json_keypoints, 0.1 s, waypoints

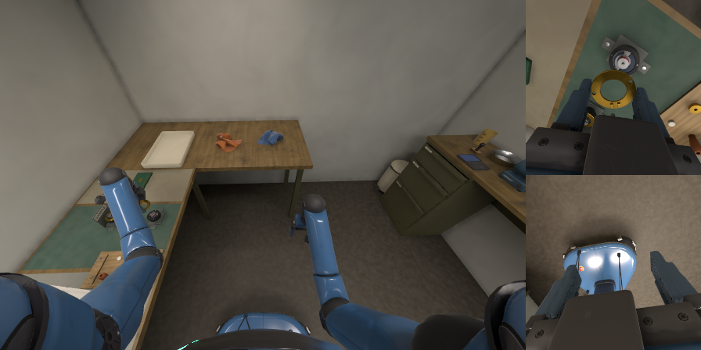R 462 -173 61, 0 0 -100, 0 -100 0, 94. L 550 553 139, 16 13 -98, -91 -36 -20, 57. Base. Camera 111 1 803, 69 1 -72, 1 -100 0
{"right": {"points": [462.2, -173.1, 181.5, 462.2, -116.1, 61.5, 462.2, -230.1, 61.5]}, "left": {"points": [530.8, 537.3, 255.9, 515.3, 539.3, 130.9, 585.1, 567.1, 146.2]}, "base": [0.0, 0.0, 0.000]}

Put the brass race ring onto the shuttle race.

{"right": {"points": [462.1, -173.2, 181.5, 462.1, -116.2, 61.5, 462.1, -230.2, 61.5]}, "left": {"points": [554.1, 547.3, 207.8, 524.8, 555.6, 87.0, 590.9, 545.1, 88.8]}, "base": [-0.4, 0.3, 0.000]}
